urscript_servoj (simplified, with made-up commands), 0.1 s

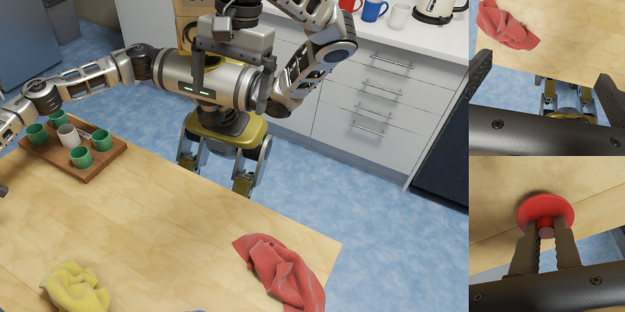R joints 88 37 -98 39 -90 69 -156, 639 -410 844, 25 -9 -96, 34 94 0, 16. L joints 160 27 -119 60 -45 116 -153, 383 220 1322, 21 -2 -98, -9 -100 0, 110. Torso joints 334. Base. Camera 832 422 1691, -64 -27 -72, -40 92 1
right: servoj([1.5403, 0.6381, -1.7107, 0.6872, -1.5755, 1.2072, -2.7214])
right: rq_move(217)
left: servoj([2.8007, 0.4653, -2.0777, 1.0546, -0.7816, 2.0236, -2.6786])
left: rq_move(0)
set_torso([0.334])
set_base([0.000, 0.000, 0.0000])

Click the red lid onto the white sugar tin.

right: servoj([1.5945, 0.7187, -1.7198, 0.8373, -1.5950, 1.2501, -2.6370])
right: rq_move(233)
